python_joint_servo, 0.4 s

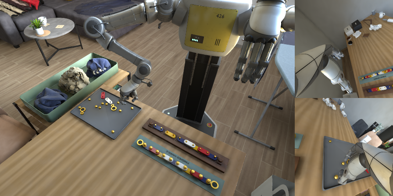R joints 50 71 -108 140 11 -92 146, 410 -333 86, 0 0 -100, 70 -71 0, 20, tips 16 26 122, 17 76 124, 7 47 80, -11 44 71. L joints 100 63 -58 123 83 -96 81, 581 128 582, 0 0 -100, -100 0 0, 104, tips 9 10 133, 25 -112 135, 6 -113 135, -11 -113 131. Torso joints 775. Base. Camera 1056 45 863, -66 -27 -71, -37 93 -1
right.servo_j([0.866, 1.242, -1.880, 2.438, 0.191, -1.614, 2.553])
right.gripper.move(0.020)
right.move_thumb(0.016, 0.026, 0.122)
right.move_index(0.017, 0.076, 0.124)
right.move_middle(0.007, 0.047, 0.080)
right.move_ring(-0.011, 0.044, 0.071)
left.servo_j([1.741, 1.094, -1.013, 2.145, 1.453, -1.681, 1.422])
left.gripper.move(0.104)
left.move_thumb(0.009, 0.010, 0.133)
left.move_index(0.025, -0.112, 0.135)
left.move_middle(0.006, -0.113, 0.135)
left.move_ring(-0.011, -0.113, 0.131)
torso.move(0.775)
base.move(0.000, 0.000, 0.000)

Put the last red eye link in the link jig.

right.servo_j([0.804, 1.493, -1.913, 2.398, 0.112, -1.395, 2.574])
right.move_thumb(0.016, 0.025, 0.122)
right.move_ring(-0.011, 0.044, 0.072)
left.servo_j([1.743, 1.093, -1.013, 2.141, 1.454, -1.683, 1.420])
torso.move(0.774)
